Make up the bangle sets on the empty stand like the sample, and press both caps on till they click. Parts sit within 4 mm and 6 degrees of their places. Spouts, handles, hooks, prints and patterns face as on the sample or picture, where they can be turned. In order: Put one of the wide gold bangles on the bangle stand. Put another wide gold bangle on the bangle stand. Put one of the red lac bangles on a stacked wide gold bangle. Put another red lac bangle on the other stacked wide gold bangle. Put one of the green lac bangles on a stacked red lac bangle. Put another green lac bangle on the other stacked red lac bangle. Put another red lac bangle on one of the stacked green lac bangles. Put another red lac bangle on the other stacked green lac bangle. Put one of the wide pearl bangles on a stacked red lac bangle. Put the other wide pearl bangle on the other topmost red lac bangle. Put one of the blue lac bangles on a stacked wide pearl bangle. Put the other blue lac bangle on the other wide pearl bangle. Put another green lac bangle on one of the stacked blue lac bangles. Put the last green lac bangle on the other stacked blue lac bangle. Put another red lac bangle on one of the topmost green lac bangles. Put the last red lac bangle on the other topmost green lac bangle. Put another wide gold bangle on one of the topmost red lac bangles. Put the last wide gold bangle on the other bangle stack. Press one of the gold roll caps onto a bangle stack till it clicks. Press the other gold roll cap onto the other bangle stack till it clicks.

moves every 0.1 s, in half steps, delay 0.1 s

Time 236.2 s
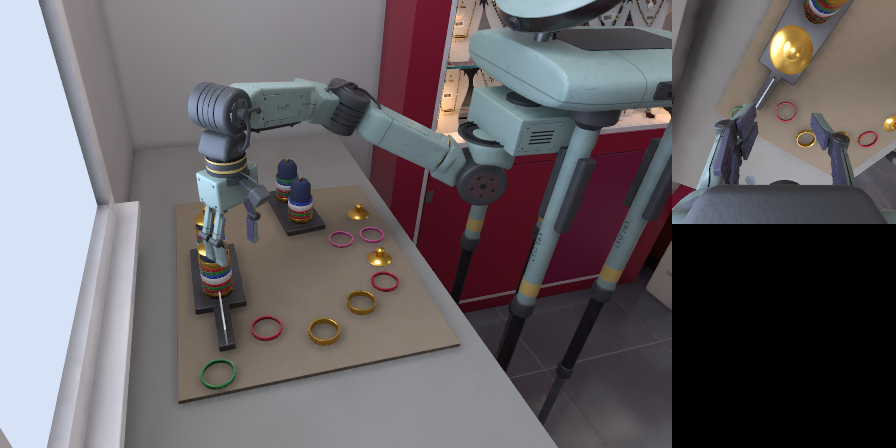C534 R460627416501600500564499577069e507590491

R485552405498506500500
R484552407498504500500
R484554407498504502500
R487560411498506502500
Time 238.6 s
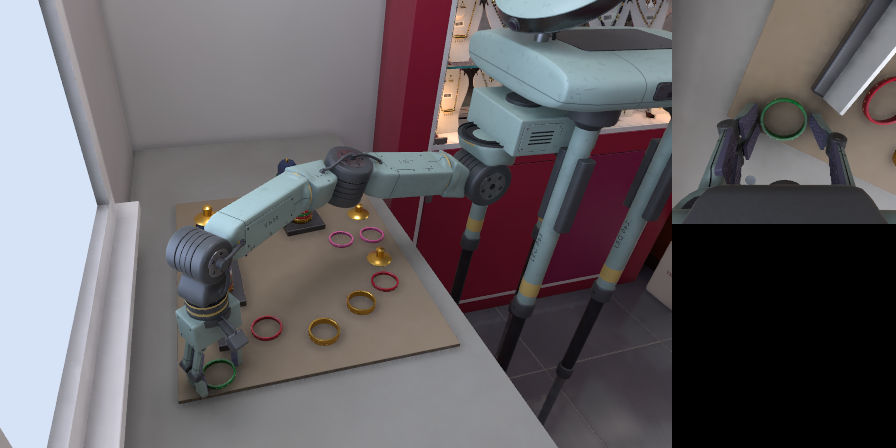C534 R455666383500600500570500571062e508612456

hold
hold
R500472500
R500438500
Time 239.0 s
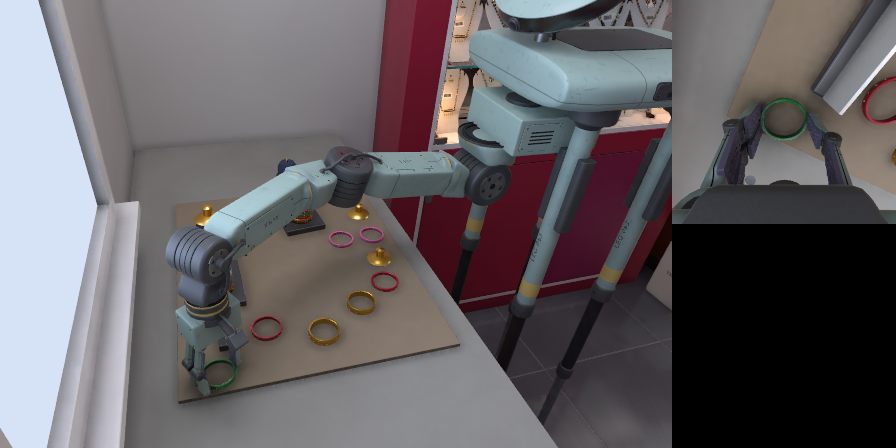C534 R455666383500600500570500571058e508612456

R500410502
R502404508
R507412533
R518430562
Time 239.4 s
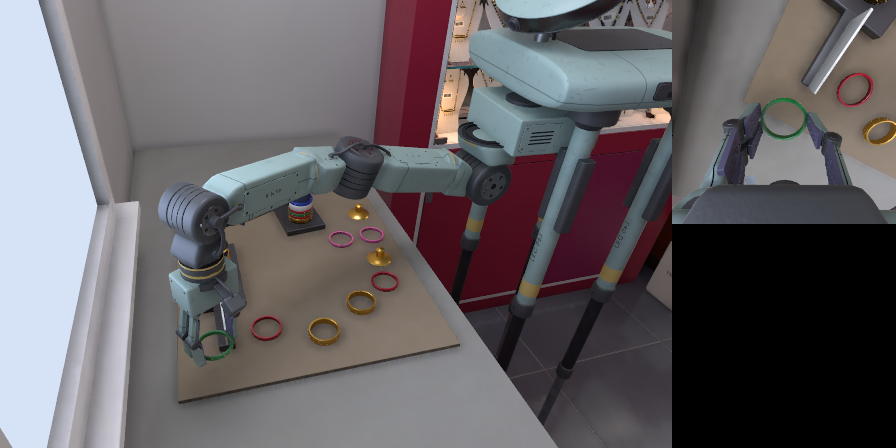C534 R456646385500600500570500571057e512605453

R520442584
R522452591500502498500
R524456593
R525456595
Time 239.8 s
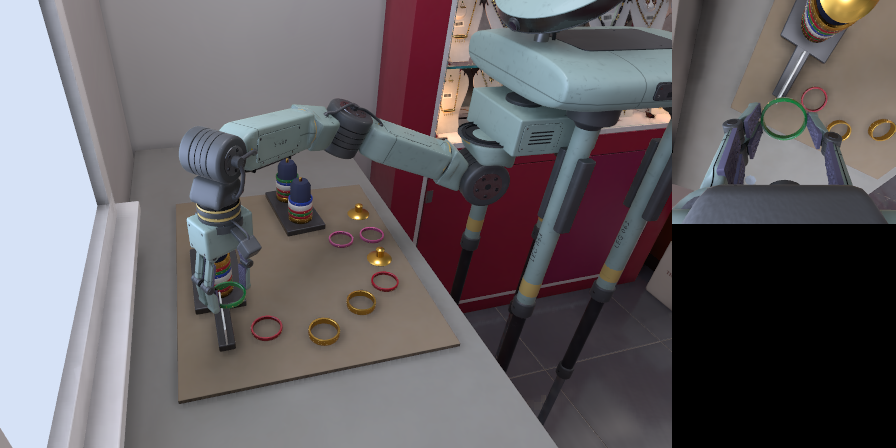C534 R460634403499600500571501571057e507594475

R525456595
R525456595
R525462597
R523472597e512496594
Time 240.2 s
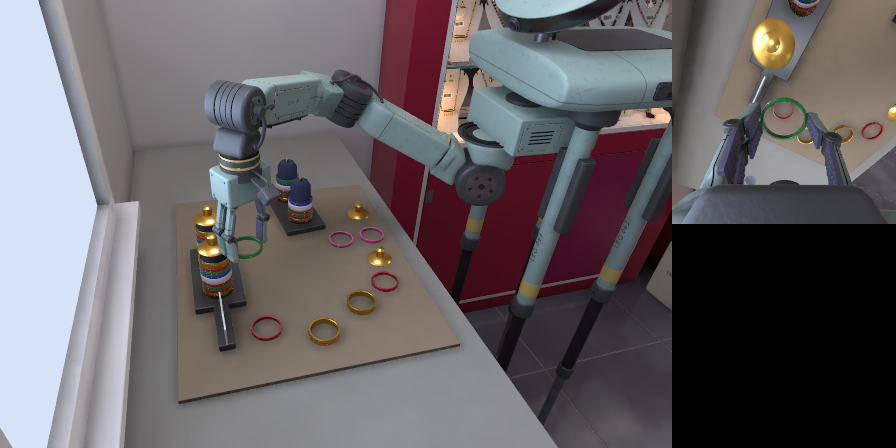C534 R465624423499600500571501571057e508587497

R524488599e512508594
R525502603
R527508605
R527508603
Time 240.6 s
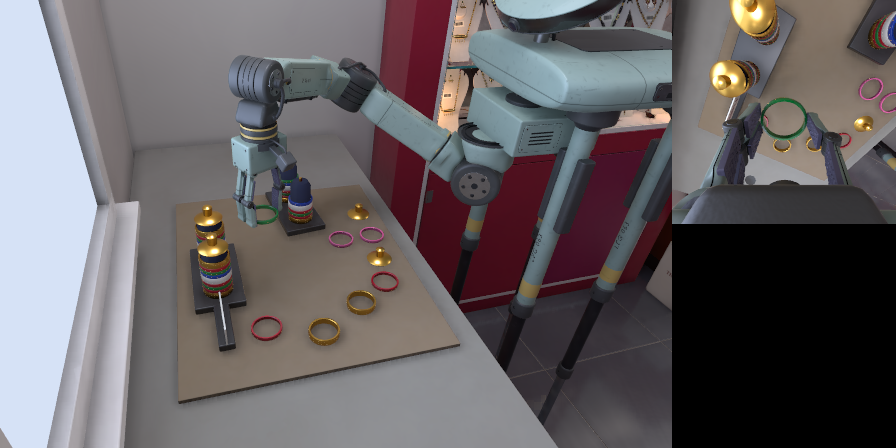C534 R470622444499600500571501571057e512586518

R527510605
R527510603
R527510605
R527510603
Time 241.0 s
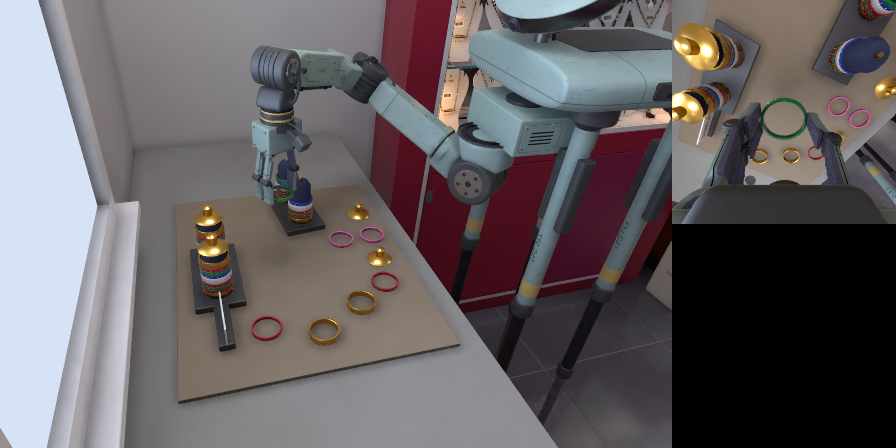C534 R475624464499600500571501571057e520588539

R525510603502502498500
R525510603e564506570
R526514599e569504565
R524518591e562516558
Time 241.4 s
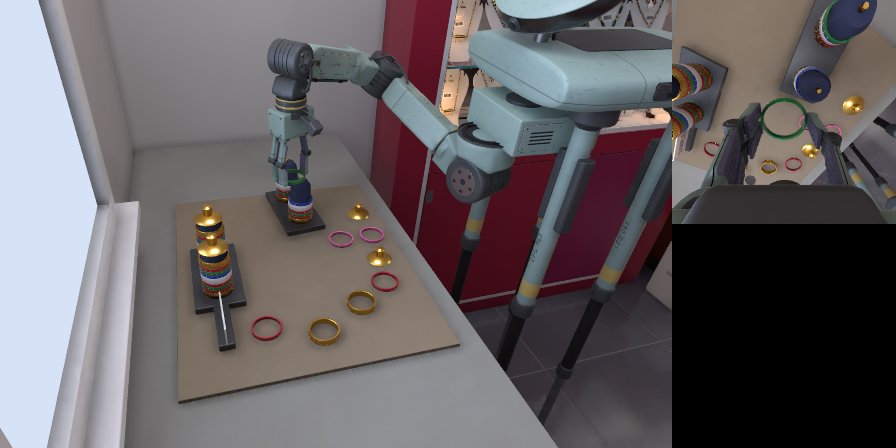C534 R481626489500600500572500570057e533592556

R516526564
R507530531
R502520510
hold
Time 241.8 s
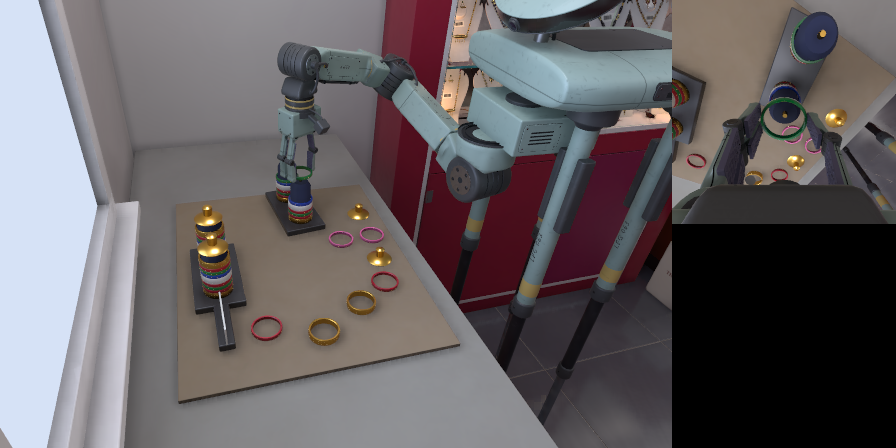C534 R484631501500600500571500570057e542595565

hold
hold
R500514498
R500530500
R500538500
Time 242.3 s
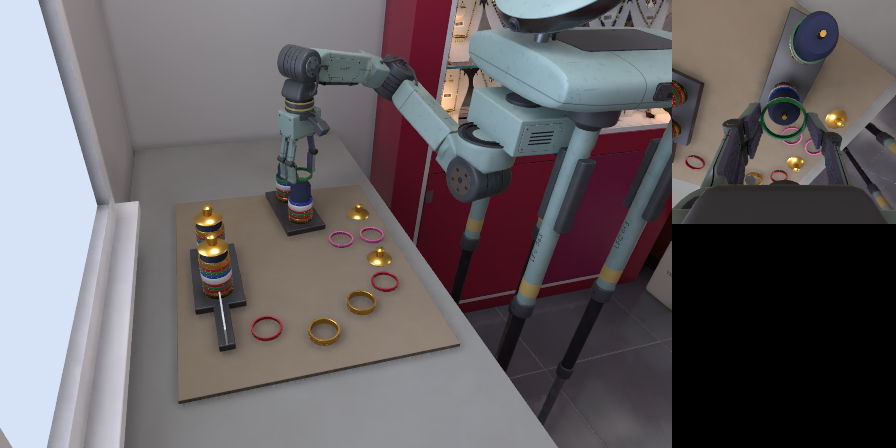C534 R484633501500600500572500570057e542596566

R500542500
R502546500
R500544500
R500532500
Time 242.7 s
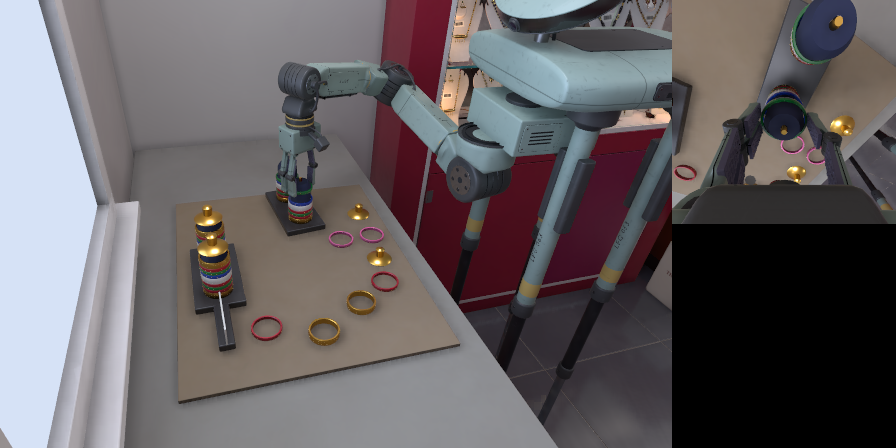C534 R484642501500600500571500570057e542601567

R500518500500500500512
R500508500
hold
hold
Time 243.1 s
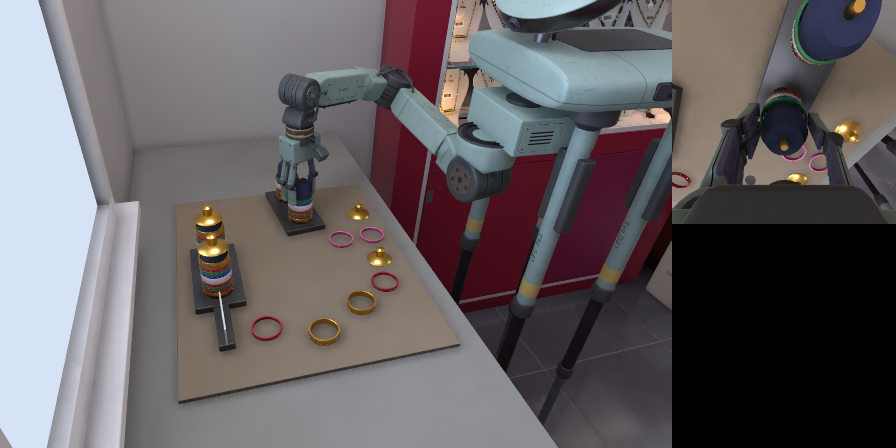C534 R484647501500600500571500570063e542603568

hold
hold
R500468500
R503438497
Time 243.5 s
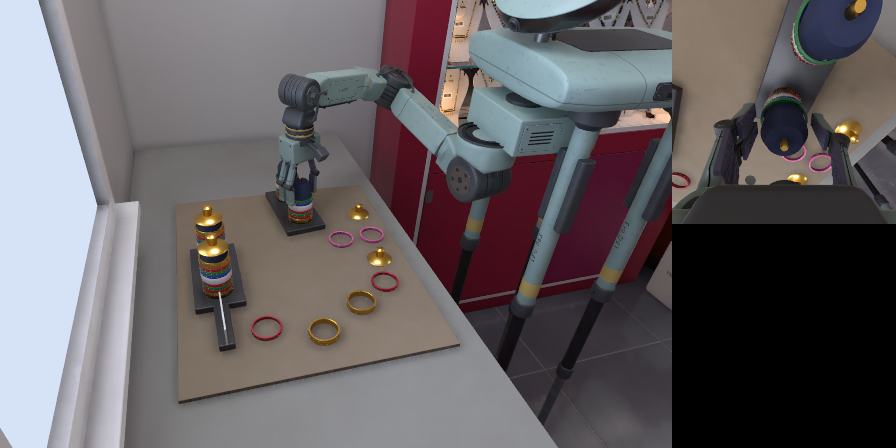C534 R484646501500600500571499570070e542603568

R518428480
R534444460
R551476442500500500500
R560508429e493478485
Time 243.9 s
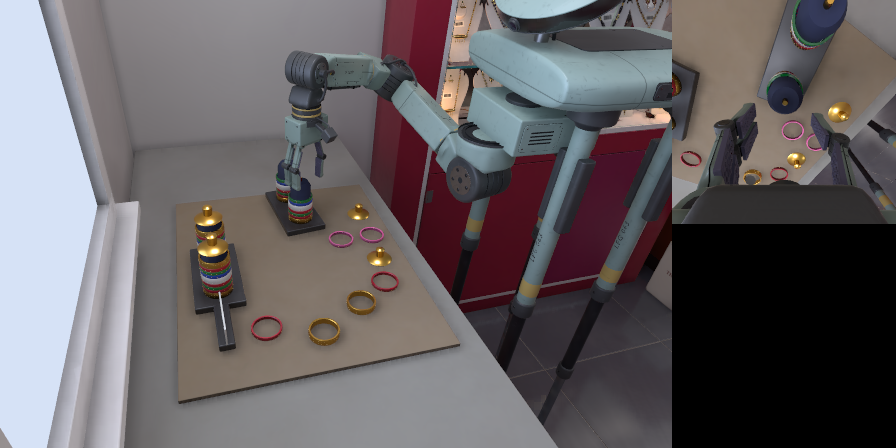C534 R489633495500600500572500570070e542596565

R563528425
R563536425
R564540427
R564542427e461508474
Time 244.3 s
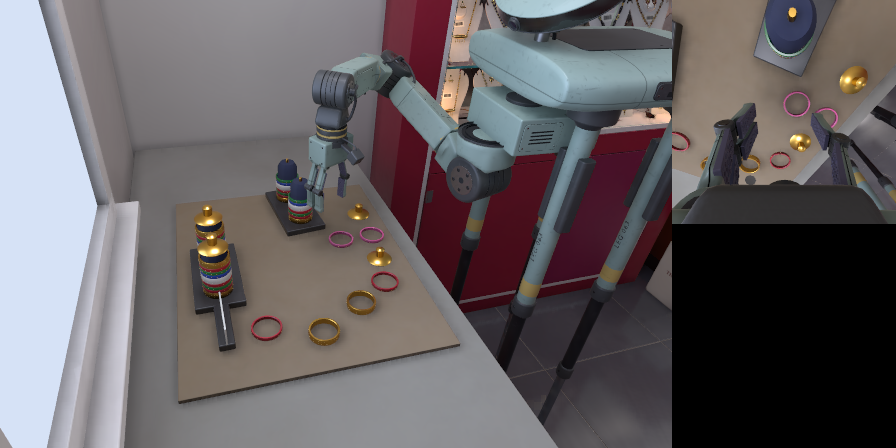C534 R503639479500600501572500570070e539592562

R562540427e448520466
R561540425e446514459
R564538427e437522448
R564538429e438518442
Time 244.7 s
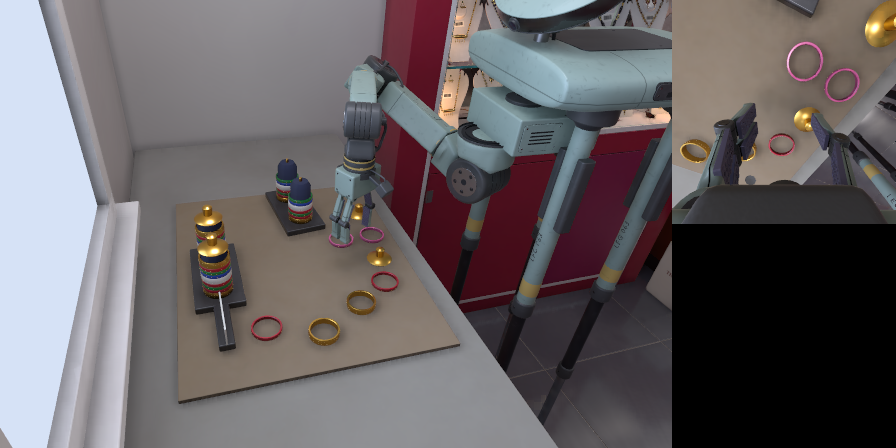C534 R517648463499600501572500570070e529594554

R564540427e444504430
R558540430e441516425
R542534450e453526443
R524528470
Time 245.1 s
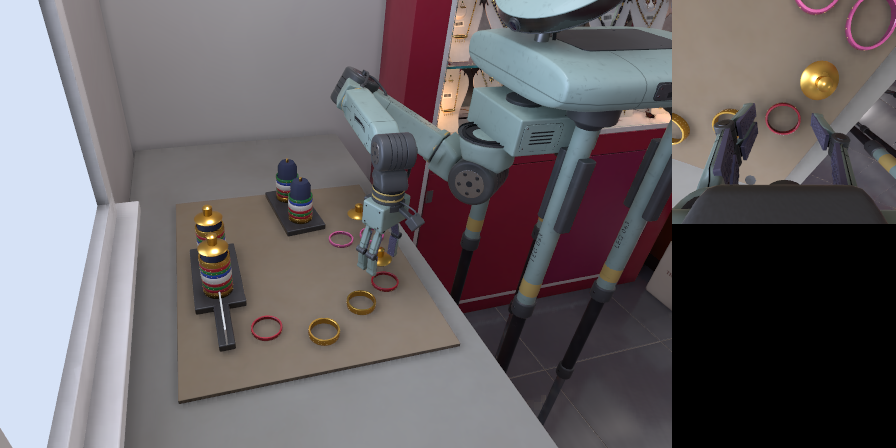C534 R531656448500600501571500570070e516597538

R510516488
hold
hold
R500518502
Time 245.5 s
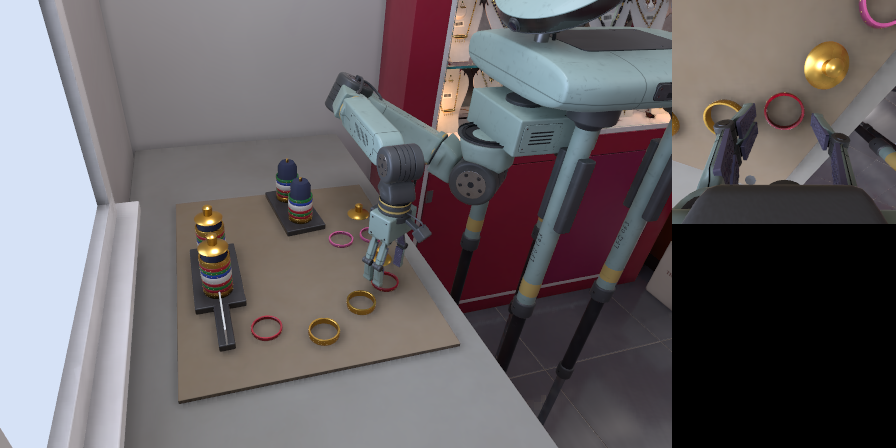C534 R532659446500600500572500570070e512599533

R500536502
R500532502
R500518500500500500479
R500508500
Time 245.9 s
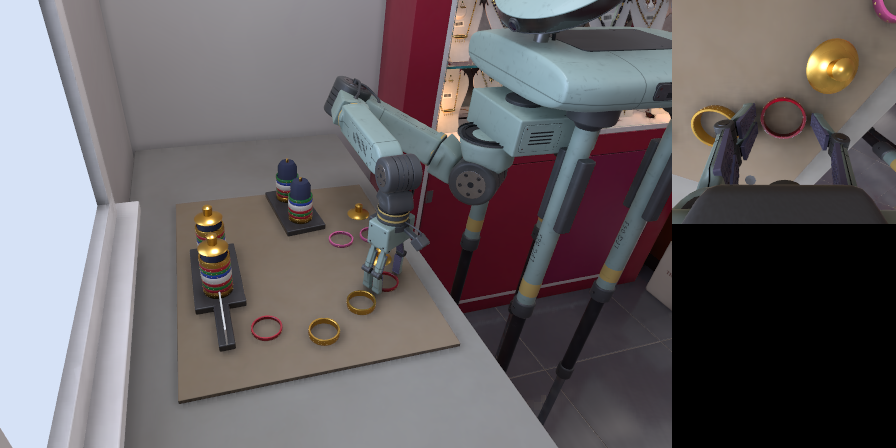C534 R533665446500600500571500570070e511601534

R500504500
hold
hold
R495470507
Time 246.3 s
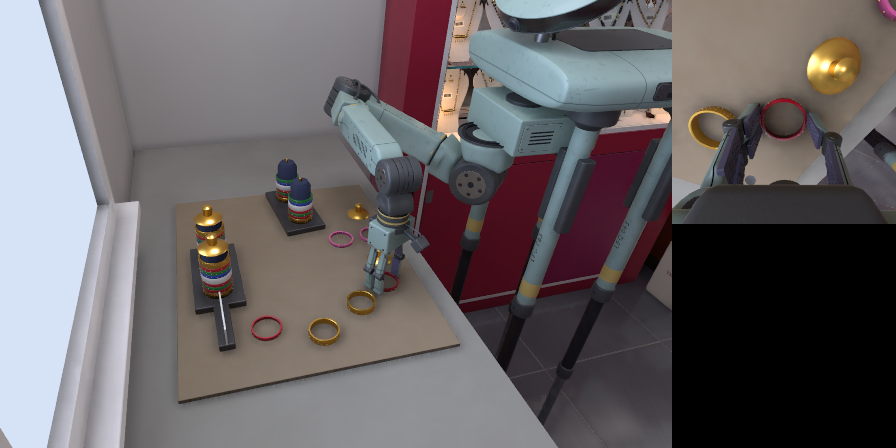C534 R533666446500600500571500570058e511601534

R487440517
R468432542500496500500
R451442566500490500500
R442448580500488500500
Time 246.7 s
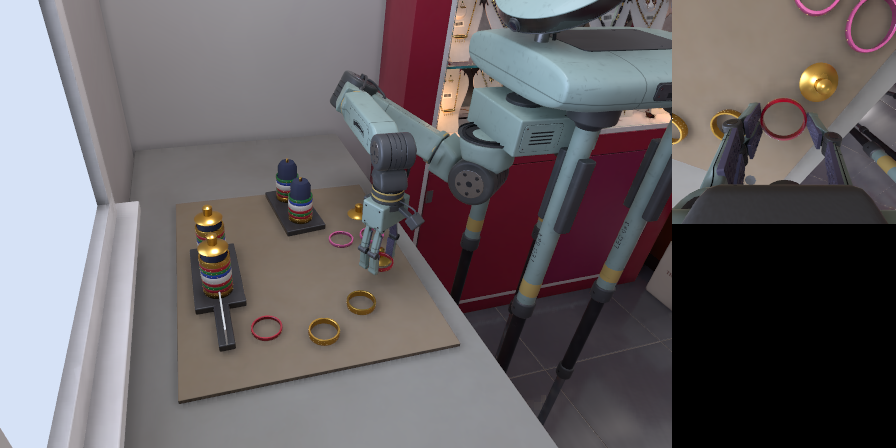C534 R529656450500600500571500571058e515600540

R441450585502490500500
R440454583502490500500e561492562
R438454583502488500500e566478557
R438452583502490502500e566472547
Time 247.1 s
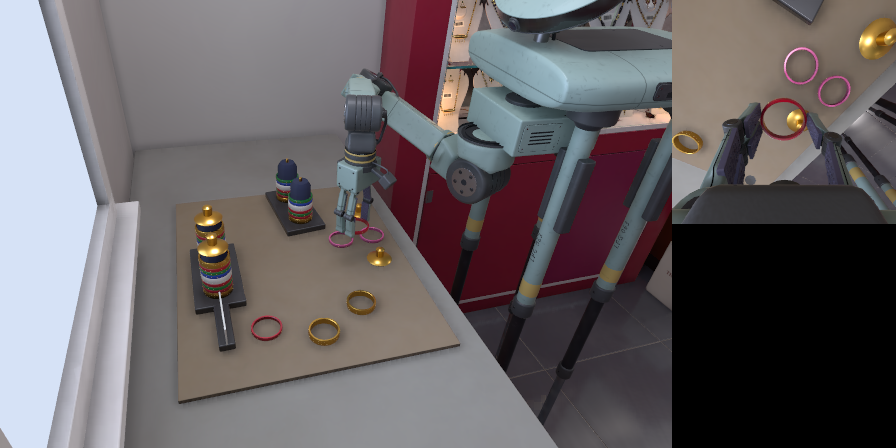C534 R516645468501600499565500576058e527603556

R440454583500490502500e557482537
R441454585500488502500e554482531
R440458583502490500500e546478523
R435468588502490500500e537488519
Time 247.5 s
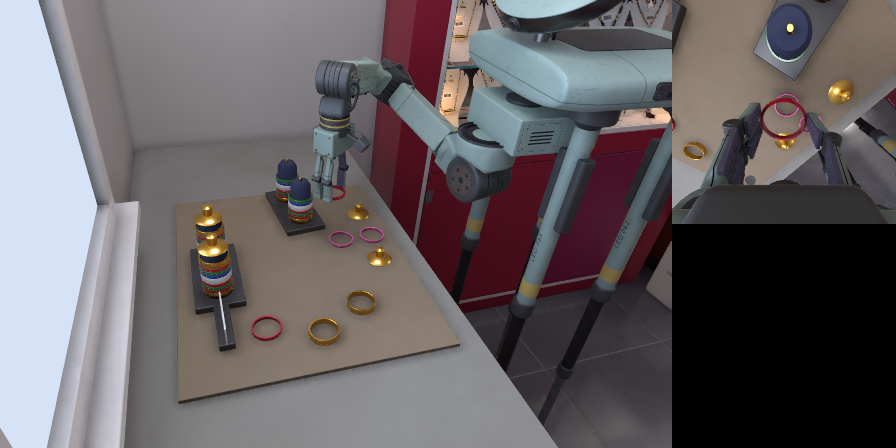C534 R501633488500600499557500582058e539599565

R435484588502490502500e536488517
R432494591500490502500e528496514
R432496591500488502500e513508512
R434502590502488502500e510502506
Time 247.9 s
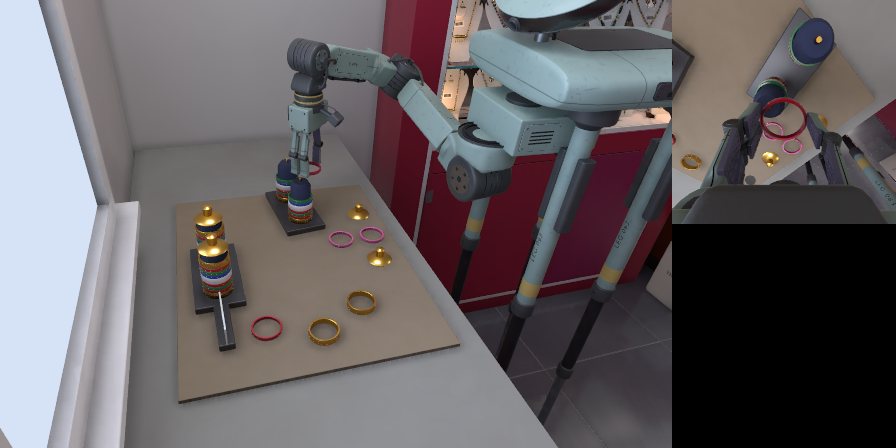C534 R487629507501600499551500586058e547596569

R435504588502490502500e513488501
R453508564500492502500e506494501
R470512541e498506502
R485510518502498502500
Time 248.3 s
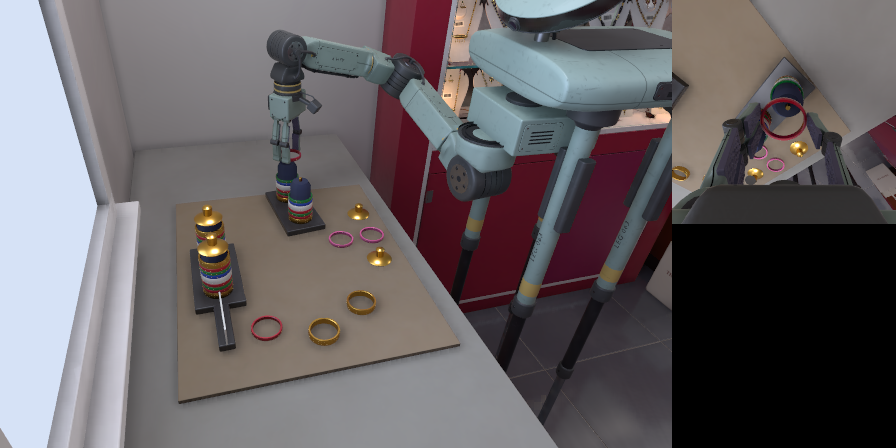C534 R475631524500600499545500590058e548596569

R495504503
hold
hold
R500514500
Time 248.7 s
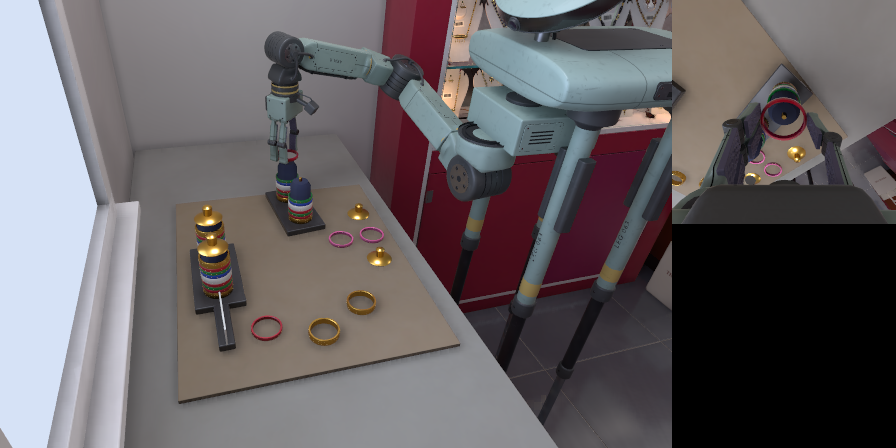C534 R474631525500600500544500590058e548597570

R502530500
R502540500
R500542500
R500538500
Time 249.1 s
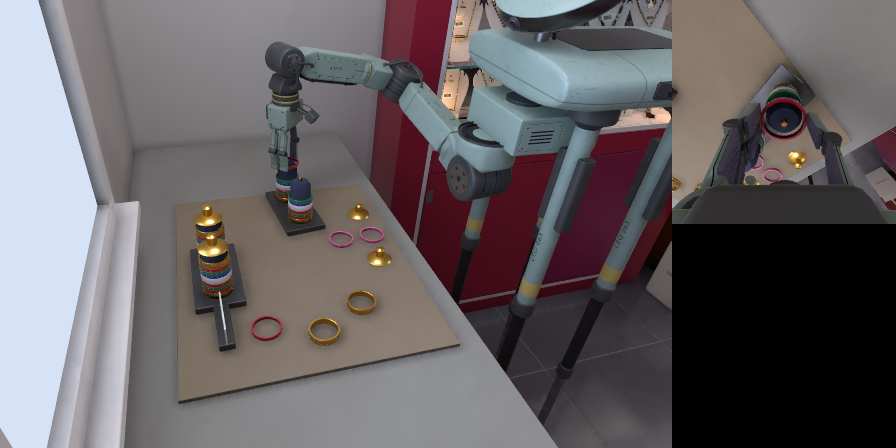C534 R474637525500600500544500590058e548600571

R500532500
R500522500
R500516500500500500511
R500508500
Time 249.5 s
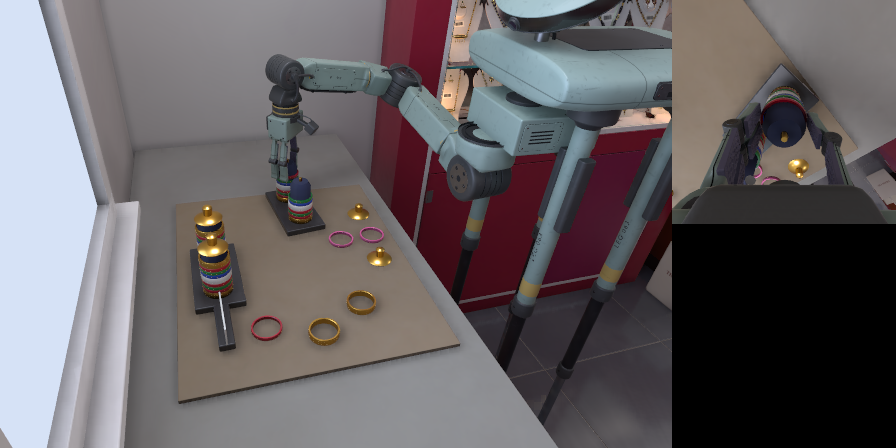C534 R474644525500600500544500590058e549603572

hold
hold
hold
hold
R500466500500498500500
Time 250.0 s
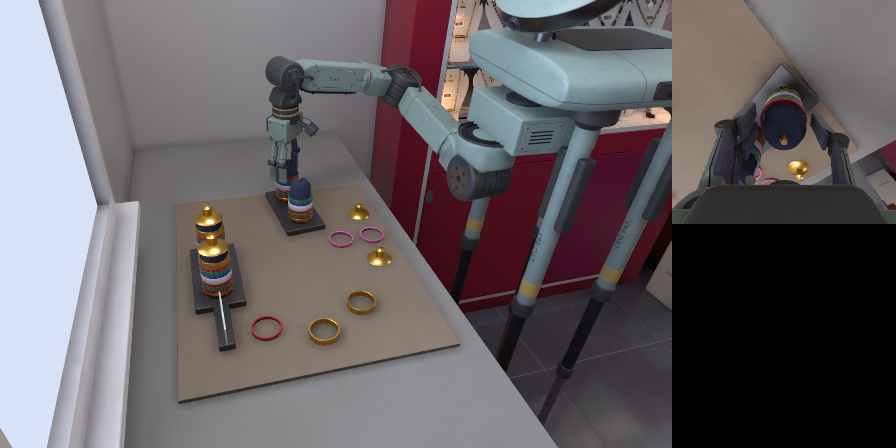C534 R474645525500600500544500590069e549604572

R499434496500496500500
R500420480500496500500
R499424457500496500500
R498454427500496500500
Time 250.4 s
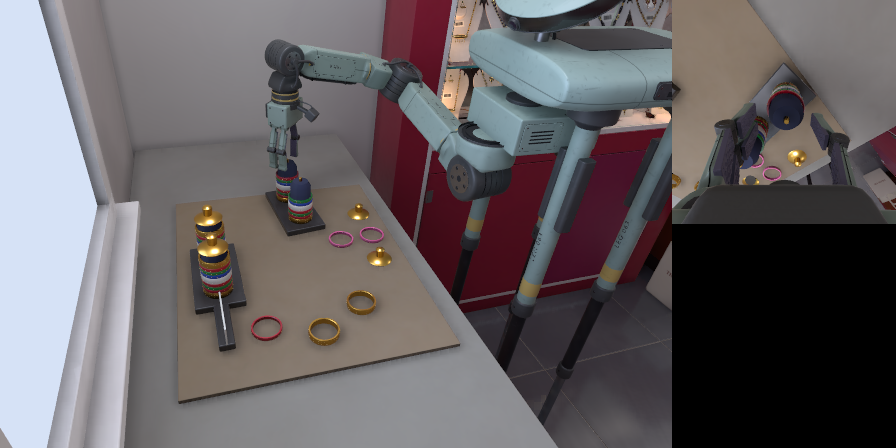C534 R474633523500600500542500591069e547598570

R499486402500496500500
R498500388500494500500e451478455
R498500390
R499500392500496500500
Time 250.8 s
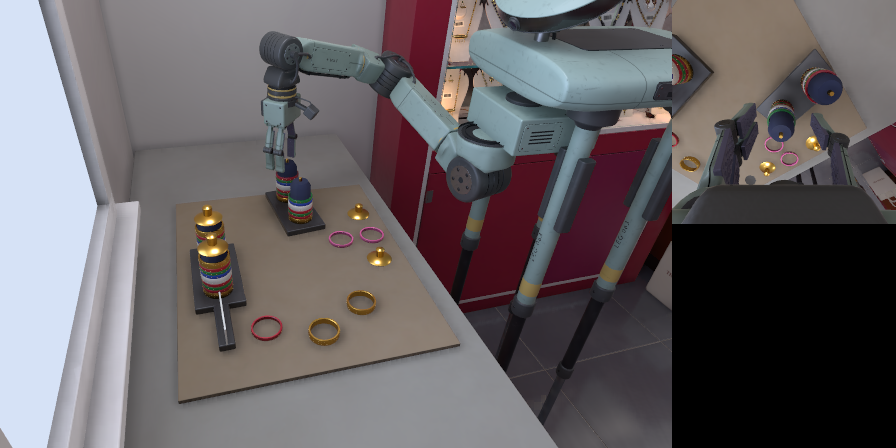C534 R474627503500600500539500592069e538592561

R496502390500494500500
R496510390
R499516392498496500500
R499522394498496500500
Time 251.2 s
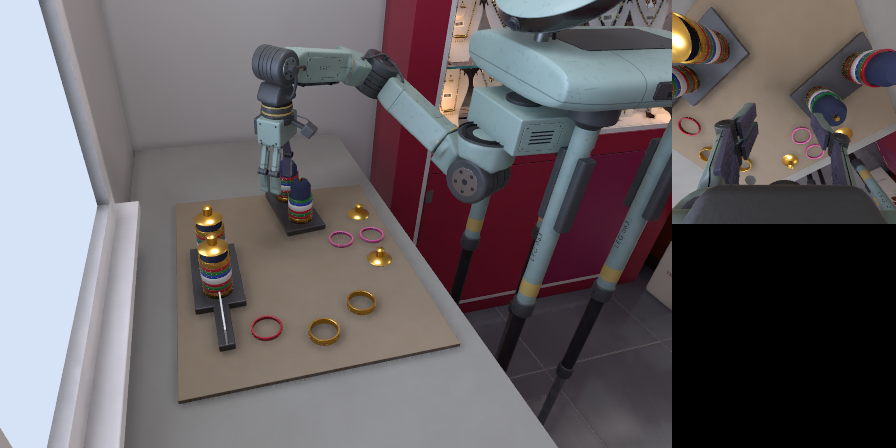C534 R474628479500600501536499593069e527589548

R497524392498496500500
R497526392498494500500e457498425
R497526394
R499524392498496500500
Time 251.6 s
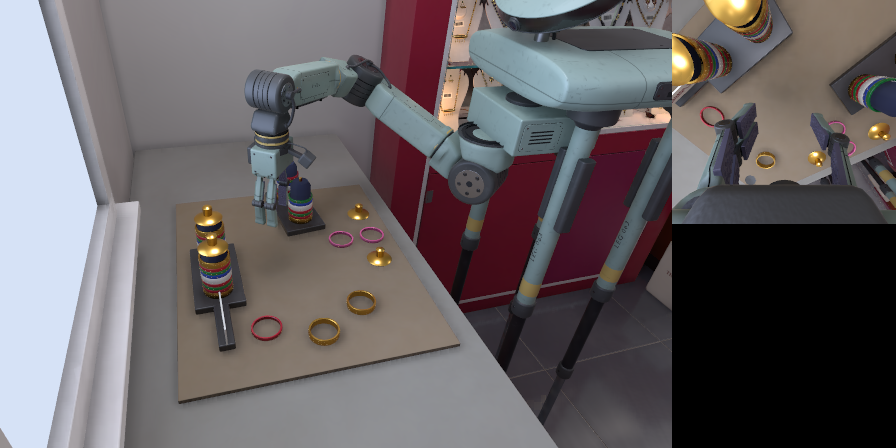C534 R474632459500600501533499594069e517589533

R499524392498496500500
R497526392498494500500
R497526394
R497528394500496502500
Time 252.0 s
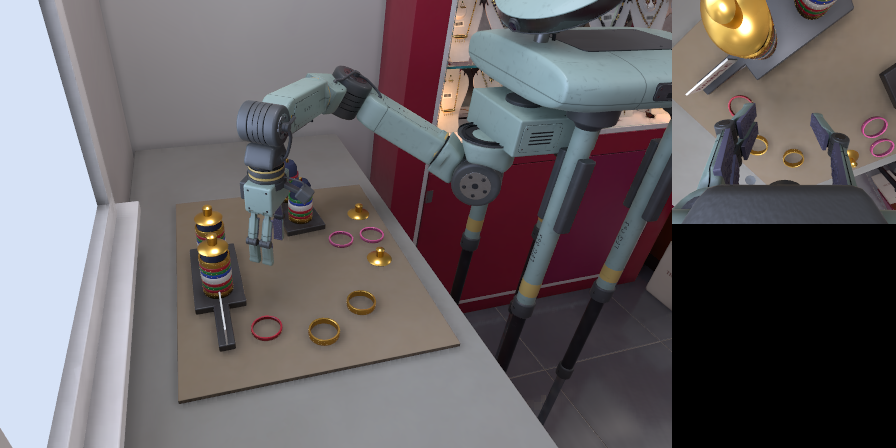C534 R473639432501600500530500596069e508591514

R497532400500494502500
R499558429
R498584462498496500500
R497578486498496500500
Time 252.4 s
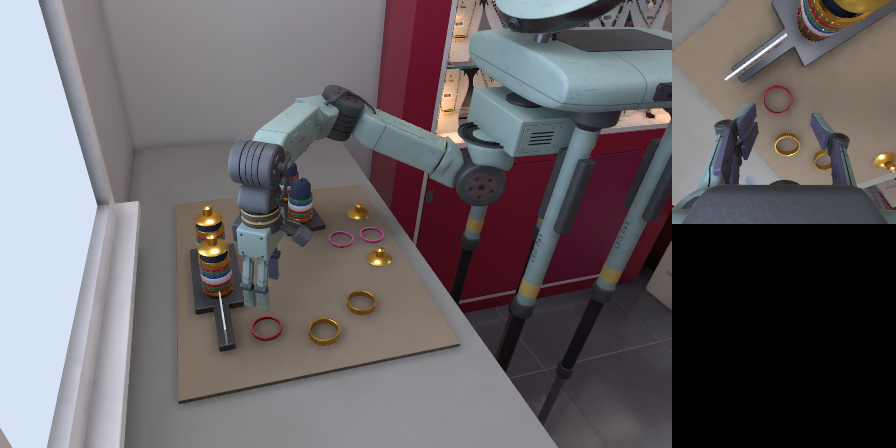C534 R473647412501600501526499596069e504596496

R498548498
R500524502
hold
hold
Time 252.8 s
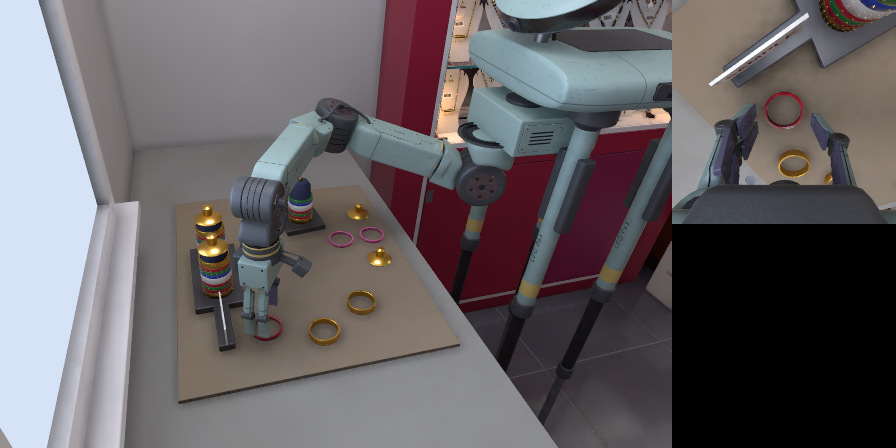C534 R473659410500600500525500597069e502602495

hold
R500520500
R500538500
R498532500
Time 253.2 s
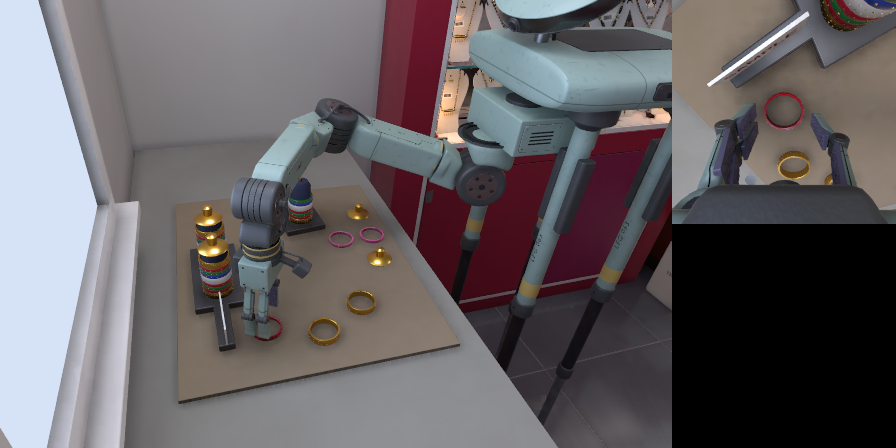C534 R473661410500600500525500597069e502602496

R498516500500500500479
R500506500
R500506500
hold
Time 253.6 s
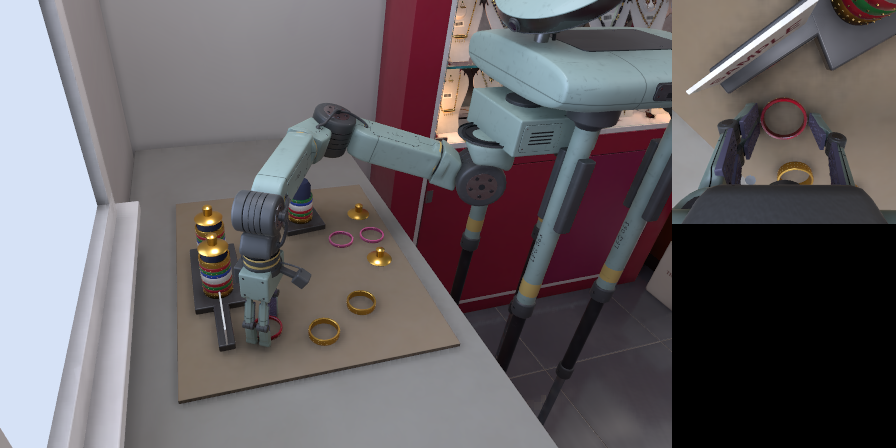C534 R473665410500600500525500597061e501605496

hold
R501474506
R502446518
R506438548500498502500
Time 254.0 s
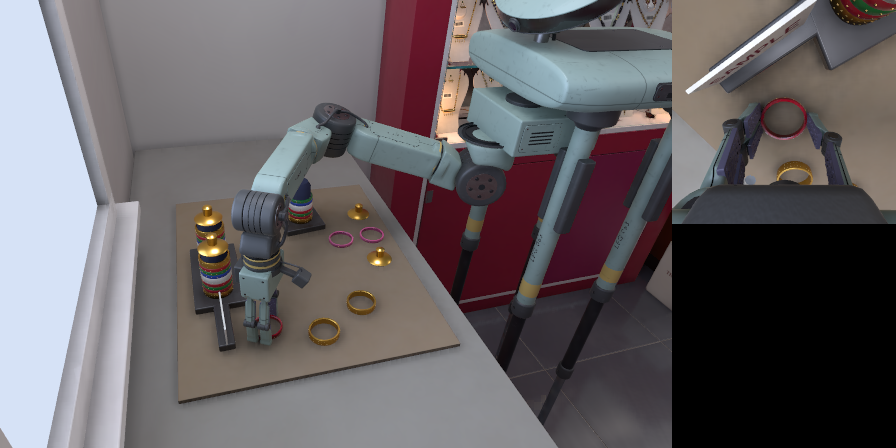C534 R473664411501600500525500597058e501604496

R511448577500496500500e518464574
R512458594
R513462595500498498500
R513464595502496500500
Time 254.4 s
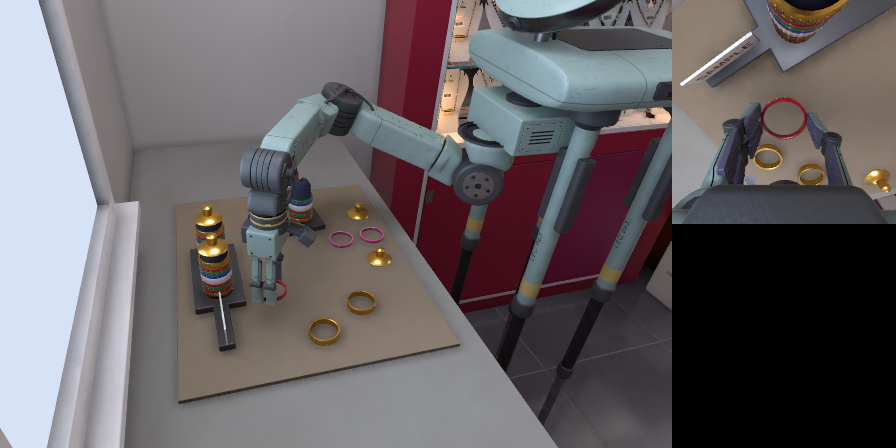C534 R474653423499600500523501597057e505596511

R513466597
R513466597502496498500
R513464597
R513464597502496498500
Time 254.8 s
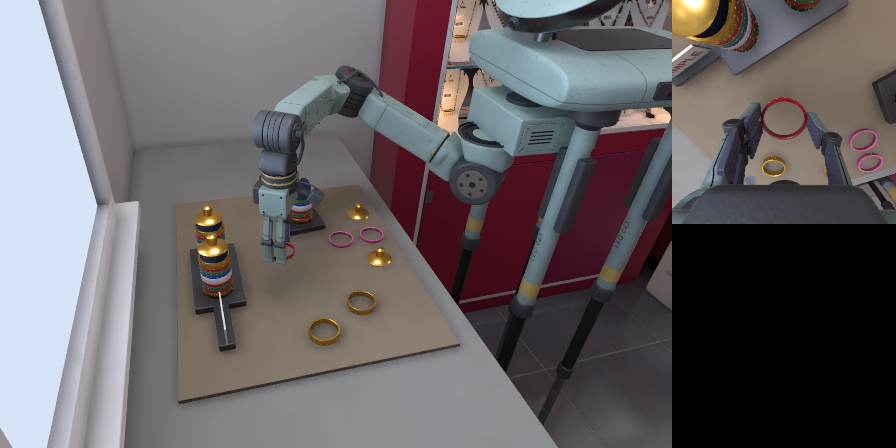C534 R477645444499600500521500598057e513593530

R513464597502496500500
R513464597500496500500
R511464598e555494564
R512466600502496498500e556496559
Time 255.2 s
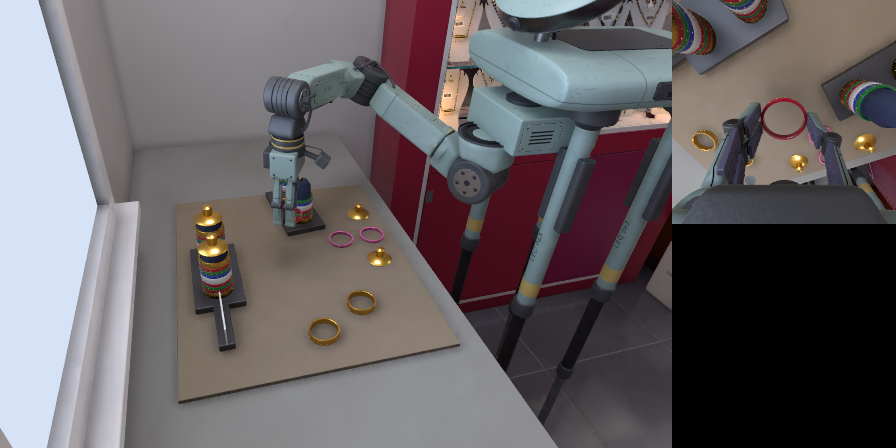C534 R480636467499600499518501598057e523592546

R514468601e558502557
R514482599502496500500e555510555
R511494598e555518554
R508504576e542518540
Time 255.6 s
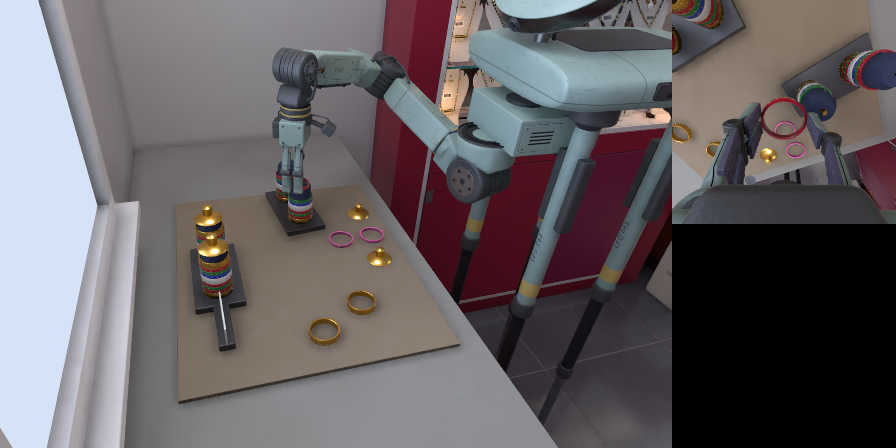C534 R483630489499600500515500599057e536593559

R506510546500498498500e524514524
R502508520
R501504504
hold
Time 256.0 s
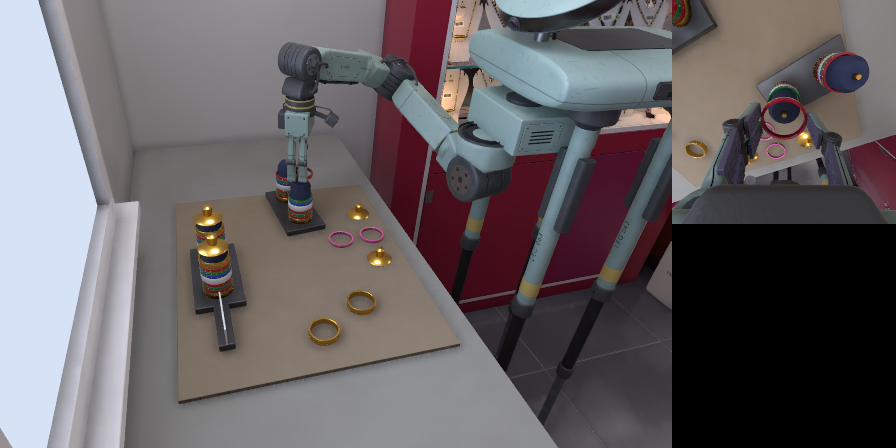C534 R484631501500600499514501599057e542596566

hold
R500516500
R500530500
R500540500
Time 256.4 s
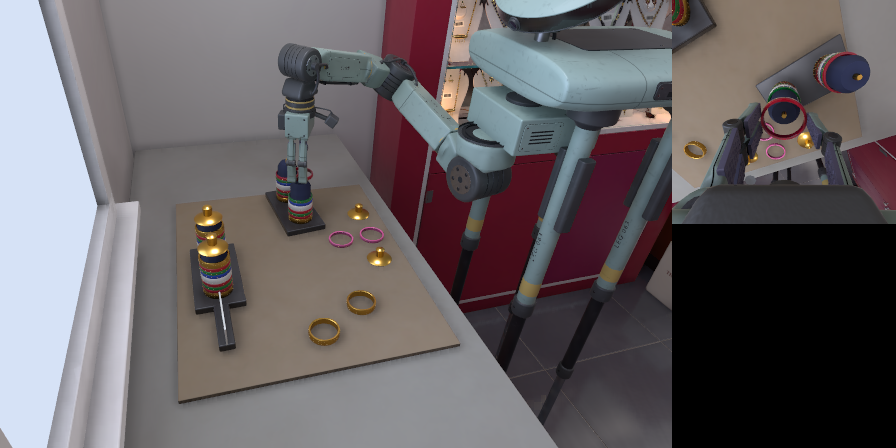C534 R484632501500600500514500599057e542597566

R500542500
R500538500
R500530500
R500520500
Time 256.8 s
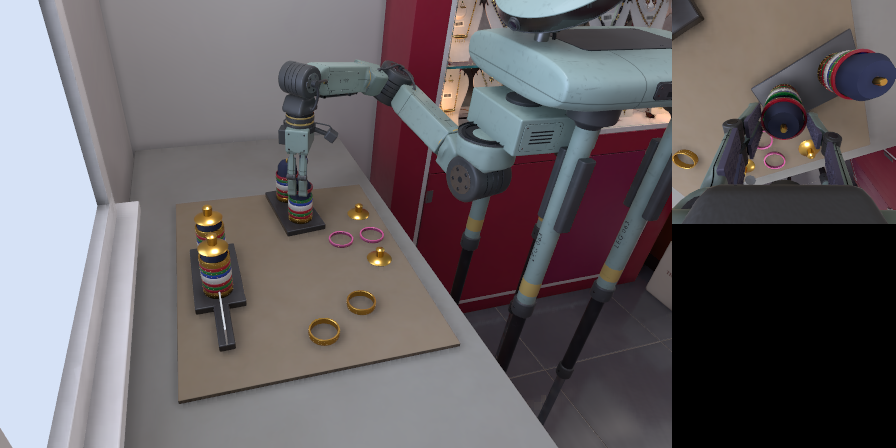C534 R484640501500600500514500599057e542601567

R500514500500500500512
R500508500
hold
hold
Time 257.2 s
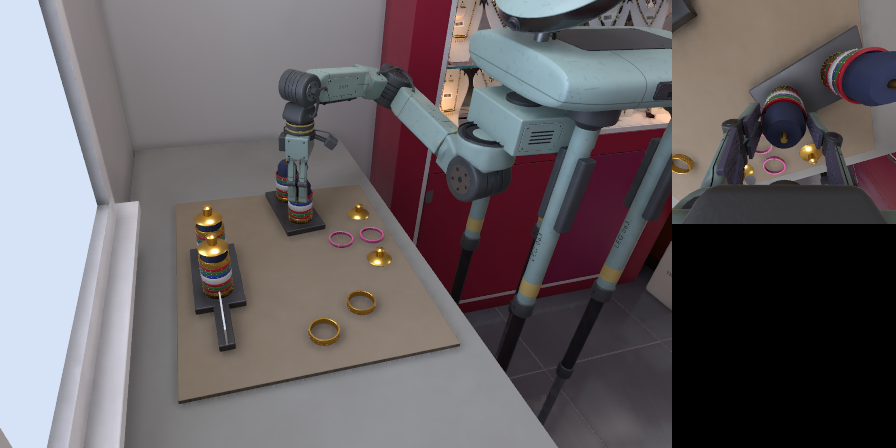C534 R484645501500600500514500599061e542603568

hold
hold
R500468500
R502436498
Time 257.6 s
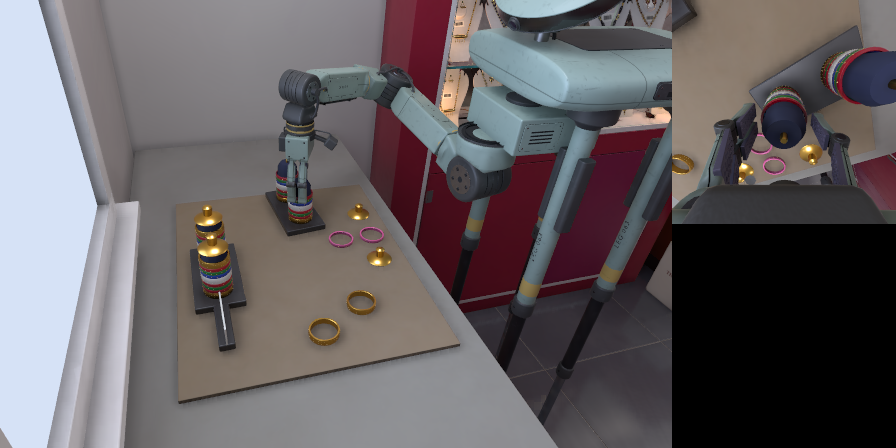C534 R484645501500600500514500599070e542603568

R507420486
R515426468
R528454439e487458470
R537486416
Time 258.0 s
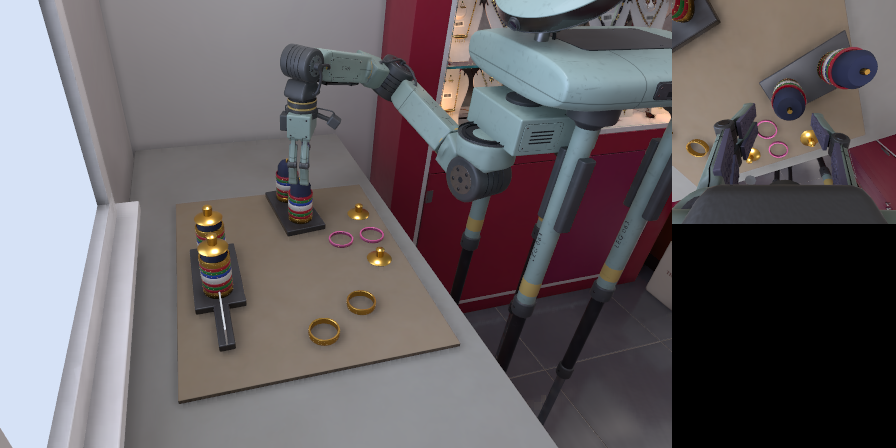C534 R486631499500600499514501599070e541595564

R543510407
R543522407500500500500
R542532411
R541542415e449516462
